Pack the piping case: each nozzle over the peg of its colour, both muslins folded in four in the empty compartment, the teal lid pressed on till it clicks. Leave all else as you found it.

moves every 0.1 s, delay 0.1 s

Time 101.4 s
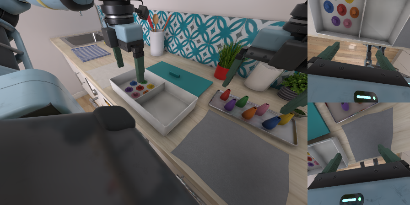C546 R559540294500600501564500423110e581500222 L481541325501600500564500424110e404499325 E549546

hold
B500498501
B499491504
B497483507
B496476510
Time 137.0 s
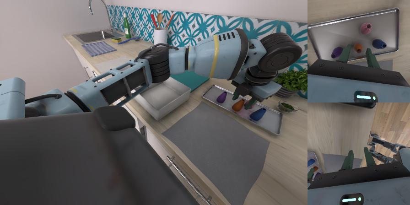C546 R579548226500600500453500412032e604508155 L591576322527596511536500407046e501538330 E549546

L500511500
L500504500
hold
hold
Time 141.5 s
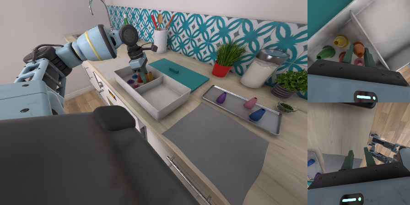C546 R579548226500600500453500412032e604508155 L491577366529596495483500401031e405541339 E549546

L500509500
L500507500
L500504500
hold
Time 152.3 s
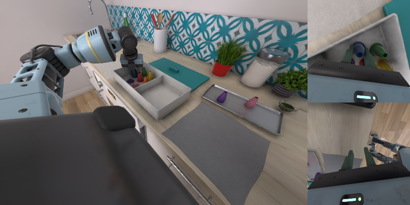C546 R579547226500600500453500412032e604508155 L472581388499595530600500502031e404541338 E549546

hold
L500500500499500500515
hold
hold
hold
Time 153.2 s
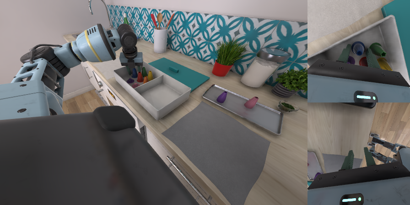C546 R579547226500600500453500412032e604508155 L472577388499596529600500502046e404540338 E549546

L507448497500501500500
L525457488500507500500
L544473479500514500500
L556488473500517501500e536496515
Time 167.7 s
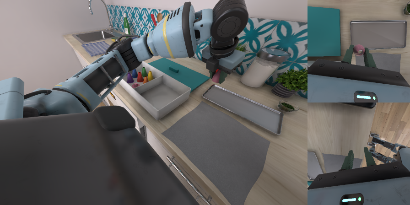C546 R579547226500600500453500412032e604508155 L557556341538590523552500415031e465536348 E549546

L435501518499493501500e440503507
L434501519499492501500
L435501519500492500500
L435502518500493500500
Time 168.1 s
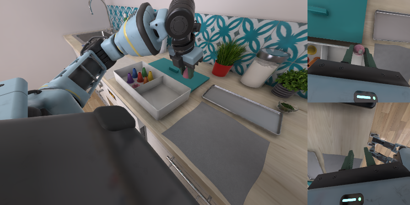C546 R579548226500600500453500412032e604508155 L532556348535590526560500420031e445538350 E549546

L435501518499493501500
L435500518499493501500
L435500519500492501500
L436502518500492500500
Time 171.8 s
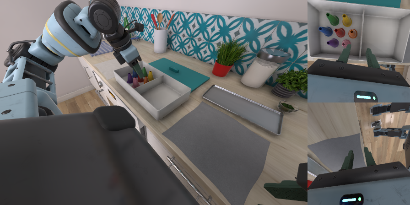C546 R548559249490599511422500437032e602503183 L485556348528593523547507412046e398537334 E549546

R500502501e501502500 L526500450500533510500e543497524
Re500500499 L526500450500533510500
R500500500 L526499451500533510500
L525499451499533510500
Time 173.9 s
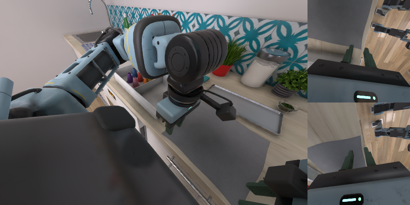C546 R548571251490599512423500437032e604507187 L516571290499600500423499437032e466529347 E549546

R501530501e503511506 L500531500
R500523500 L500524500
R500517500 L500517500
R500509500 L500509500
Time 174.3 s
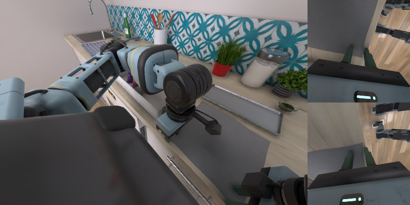C546 R548583251490599512423500436032e605514190 L516583290500600500423500437031e466537348 E549546

hold
hold
R500508500499500501490 L499508500499500501490
R500508500499500501490 L499508500499500501490
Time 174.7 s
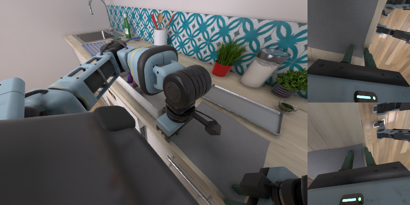C546 R548583251491599513423502436031e606514190 L516583291501600500423501437025e466538348 E549546

R500507500499500502490 L500508500499500501490
R500507499498500502490 L500507500500500501490
R499505498498500502490 L499505500500500501490e500499500
R499503498498500502493 L499503500499500500493e499498499
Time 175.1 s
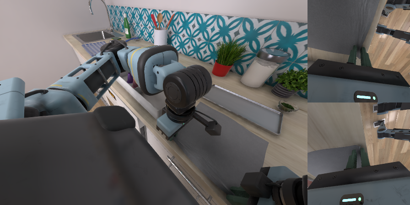C546 R548583251491599513423502436013e606514190 L516583290500600501423501436008e466537348 E549546

R499502499499500501494
hold
hold
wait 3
R503493502 L502493503
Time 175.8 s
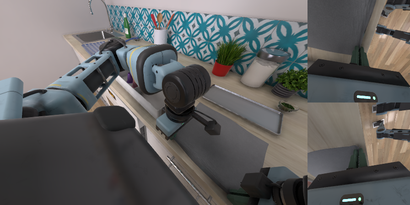C546 R548583251490599513423501436004e606514190 L516583290501600500423501436004e465537348 E549546

R507482506 L507481506
R516471514500500500495 L517470513500500501495
R524465520e498489494 L525465520
R530463524e496488498 L530463524500500500500
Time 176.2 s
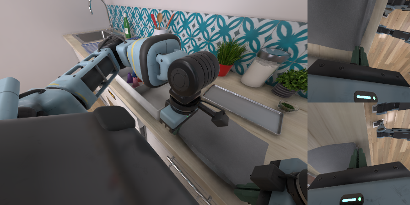C546 R552576254490599513423501436002e605512188 L520576293500600500423500436002e466533348 E549546

R532464527e496491503 L532465527e508477494
R533478529e497499509 L534478529e509479494
R535493531500500500500e498505513 L536493530e512489496
R534512529e501513515 L534511528
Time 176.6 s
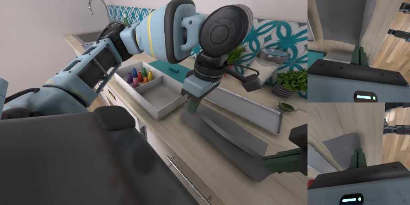C546 R566562265490599512423500436002e604509189 L533562305500600500423499437002e470525345 E549546

R531526526e502517515 L530525525
R528533523e502519515 L528534523
R525532522 L526534521
R521528518 L522529517
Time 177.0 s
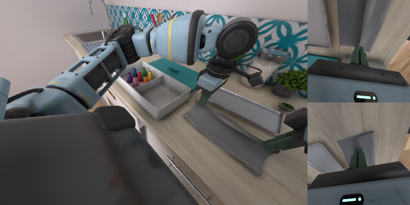C546 R580571277490599512423499436002e604516196 L547570316499600499423499436002e476528344 E549546

R516522513 L516523513
R508511507 L508513507
R502503503 L502504502
hold
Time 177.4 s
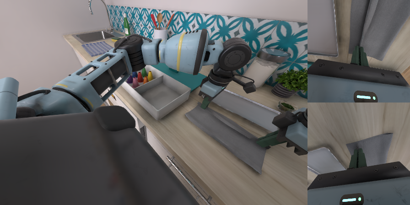C546 R587580283490599512423500436002e604522200 L554580322500600500423500436002e480533343 E549546

hold
hold
R500500500500500500522 L500501500500500500522
hold
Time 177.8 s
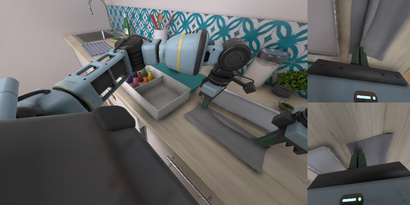C546 R587580283490599512423500436002e604522201 L554580322500600500423500436002e480533343 E549546

L500500500
hold
hold
hold
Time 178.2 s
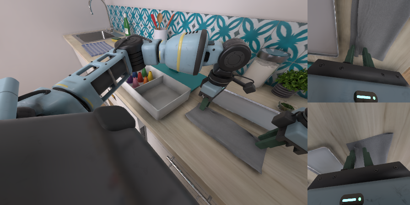C546 R587580283490599512423500436024e604522201 L554580322500600500423500436024e480533343 E549546

R500495500 L500494500
R500485500 L500484500
R499472498 L499473499500499500500
R499462495 L496465497
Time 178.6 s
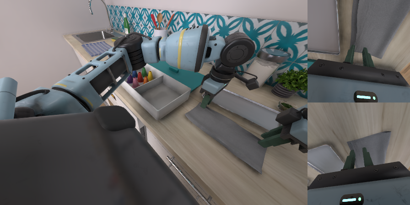C546 R587574283490599512423500436024e604519200 L554574322500600500423500436024e481531342 E549546

R498459484 L494468496500492500500
R495465467e503480469 L493480496500479500500e495486500
R494473455 L492490496500471500500
R493478452 L491494495500469500500
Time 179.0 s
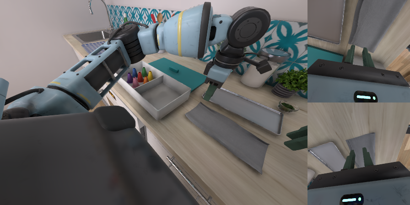C546 R585559273490599513423501436024e604512193 L551564320500600500438500421024e479525342 E549546

R493483458 L491495495500468500500
R495489468 L490495494500468500500
R497494481 L489496494500469500500e493492501
R499498492 L489496494500469500500
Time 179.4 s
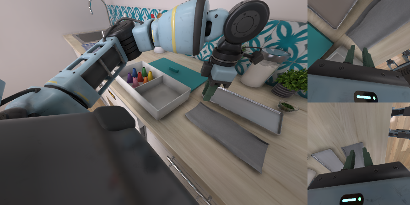C546 R582553256490599513423501436024e606509177 L547561318501600500481500402024e476524343 E549546

L489496494500468500500
L489496494500469501500
L489495494500469501500
L490496494500468500500e491493501
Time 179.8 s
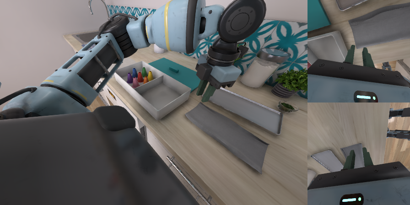C546 R582553255490599512423500436024e606509175 L542560315500600500528500404024e473521344 E549546

L491499495500472500500e491493501
L492504495500479500500
L495506497500487500500
L498504499500494500500
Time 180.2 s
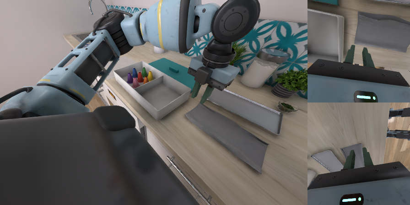C546 R582553255490599512423500436024e606509175 L539560313500600500561500421024e470519344 E549546

hold
hold
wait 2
L507507506499501500516
L514516511499502500500
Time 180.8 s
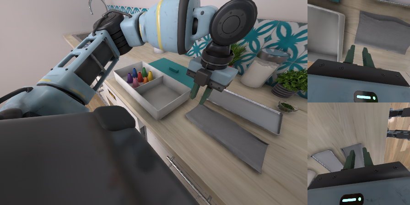C546 R582553255490599512423500436024e606509175 L540562314500600500563500423028e470520344 E549546

L519527515499503499500
L520535516
L512537510500501499500
L504536503e501514502
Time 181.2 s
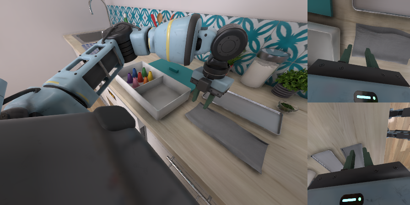C546 R582553255490599512423500436024e606509175 L547574319501600499561498421040e473526345 E549546

L500529500
L500520500
L500510500
hold
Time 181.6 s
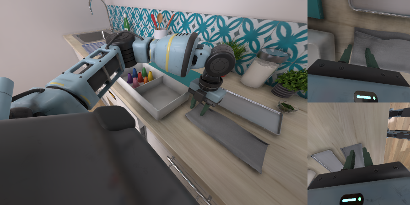C546 R582553256490599512423500436024e606509175 L547584320502600499561498421040e473531346 E549546

hold
L500508500500500501460
hold
hold
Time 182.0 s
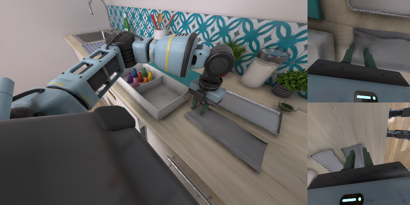C546 R582553256490599512423500436024e606510175 L548584320503600498561497421017e473531346 E549546

L498507502
hold
L498506500
L498505501
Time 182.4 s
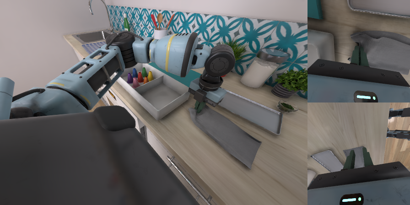C546 R582553255490599512423500436024e606509175 L547584320502600499561497421003e473531346 E549546

R500500501 L498503501
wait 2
L499503500
hold
L499502500
L499495500
L499486500
L499474501499500500500
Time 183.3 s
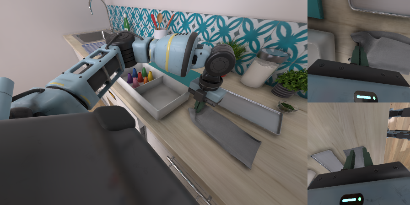C546 R582553255490599512423500436024e606509175 L547582320502600499561498421003e473530345 E549546

L499466502497500499500
L498458503496500497500e492481499
L497452504496500497500
L497444504495500496500
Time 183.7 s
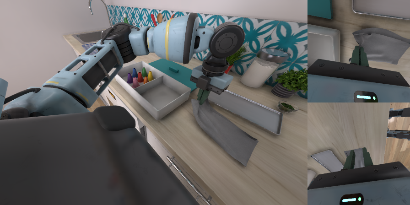C546 R582553255490599512423500436024e606509175 L546569320504600495561494421003e471525345 E549546

L497439504495500496500
L497437505495500496500e496477494
L497436504494500496500e499475492
L497435504494500496500e501475490
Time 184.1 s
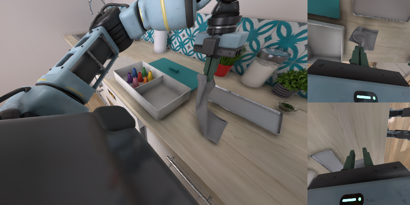C546 R582552255490599512423500436024e606509175 L545539323511598486560483422003e469512342 E549546

L494437505494500495500e501476490
L484444507494500495500e492480493
L472454508494499495500
L461470509495499496500
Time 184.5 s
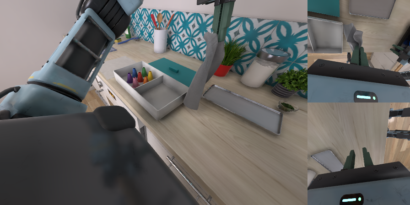C546 R582553255490599512423500436024e606509175 L541515325517596478558472424003e467505339 E549546

L456485509496499497500
L459494508496499498500
L465497506497500498500
L473499505498500499500
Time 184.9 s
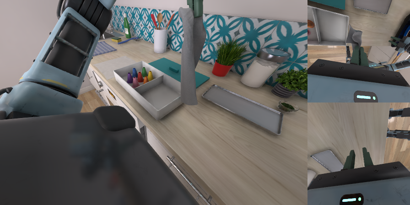C546 R582552255490599512423500436024e606509175 L523506328523593472558464427003e454506342 E549546

L480500504498500499500
L490500502
hold
hold
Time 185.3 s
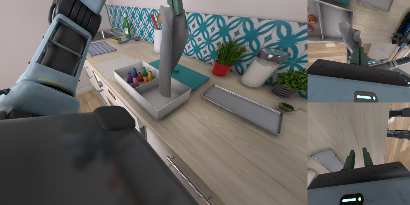C546 R582552255490599512423500436024e606509175 L514506330524592470557461428003e446509344 E549546

hold
L500500500
hold
hold
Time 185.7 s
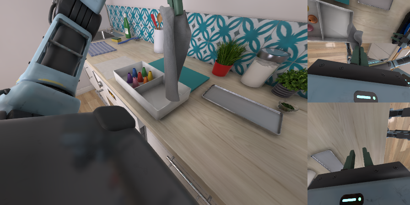C546 R582552255490599512423500436024e606509175 L514506330524592470557461428003e446509344 E549546

hold
hold
L502511498
L504522496500499500500e491508503
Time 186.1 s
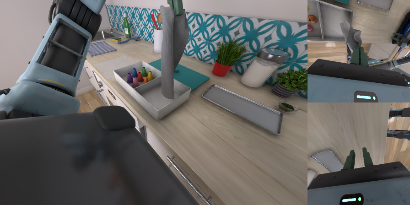C546 R582552255490599512423500436024e606509175 L514506330524592470557461428003e445510344 E549546

L509529491
L511532487
L507535492
L500533501500500500500
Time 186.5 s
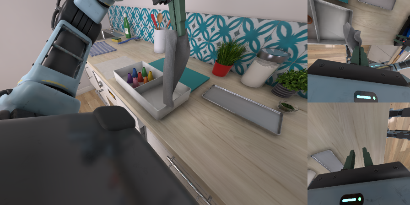C546 R582552255490599512423500436024e606509175 L518519326524592470558462428003e442516346 E549546

L488529514501500501500
L479524525
L475523531502500501500
L475524531502500502500
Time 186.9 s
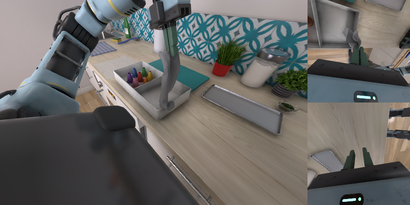C546 R582552255490599512423500436024e606509175 L514530332524593471558463428003e436522347 E549546

L476525530502500502500e476511497
L477527529502500502500
L477528527502500502500
L479529526503500502500
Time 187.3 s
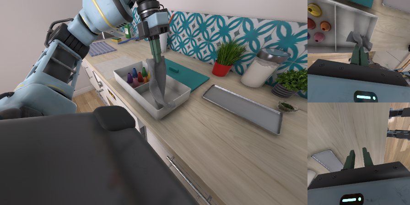C546 R582553255490599512423500436024e606509175 L502543347521594474559467427003e423529346 E549546

L483524522
L487518516501500501500
L493510508501500501500
L498503502
